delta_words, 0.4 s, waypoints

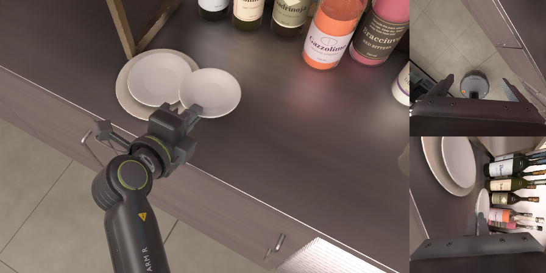R -37 537 315, 44 43 79, 21 -90 38, 4. L -504 415 255, 0 100 0, 96 0 27, 110. Camera 628, -3 89 45, 100 3 0

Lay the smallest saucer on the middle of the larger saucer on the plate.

R left 75 up 3 away 57 tipnear 4 tipleft 2 close 4 L right 0 tipaway 0
